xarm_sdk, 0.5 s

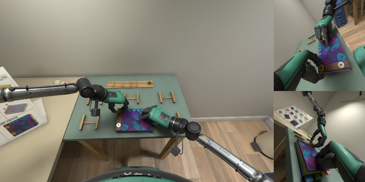R 361 -34 38, 35 55 -76, 39 65 65, 0, tips 14 48 122, 23 53 127, 4 51 126, -13 47 122, -27 49 109. L 400 89 49, 0 1 -100, -34 94 1, 25, tips 15 -26 125, 24 -67 125, 6 -66 125, -10 -41 65, -22 -40 59. Base. Head 0 48. Camera 96 0 566, 64 0 -77, 0 -100 0
right.set_servo_cartesian([360.6, -34.5, 37.5, 139.3, 0.9, 148.5])
right.set_gripper_position(0)
right.move_thumb(14.4, 48.5, 121.6)
right.move_index(22.6, 53.1, 126.5)
right.move_middle(3.5, 50.8, 125.9)
right.move_ring(-12.7, 46.9, 121.6)
right.move_little(-27.4, 48.9, 109.3)
left.set_servo_cartesian([400.0, 88.6, 49.3, 179.2, 0.2, -160.3])
left.set_gripper_position(222)
left.move_thumb(14.6, -26.4, 124.7)
left.move_index(23.7, -66.6, 125.5)
left.move_middle(5.9, -66.4, 125.1)
left.move_ring(-9.8, -40.7, 65.0)
left.move_little(-21.9, -39.6, 58.9)
base.move(0.0, 0.0, 0.0)
head.move(-0.1, 47.8)

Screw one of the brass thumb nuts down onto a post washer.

right.set_servo_cartesian([360.5, -35.8, 28.5, 140.1, 0.5, 148.5])
right.move_thumb(15.9, 48.1, 122.4)
right.move_index(20.9, 44.2, 123.5)
right.move_middle(4.1, 46.3, 124.3)
right.move_little(-27.4, 48.8, 109.3)
left.set_servo_cartesian([399.8, 89.6, 48.8, 179.5, 0.5, -109.3])
left.set_gripper_position(223)
left.move_thumb(14.9, -26.0, 124.7)
left.move_index(23.6, -66.4, 125.5)
left.move_middle(5.9, -66.5, 125.1)
left.move_ring(-9.8, -40.7, 66.0)
left.move_little(-20.8, -39.6, 59.0)
base.move(-0.1, 0.1, 0.0)
head.move(-0.3, 47.7)
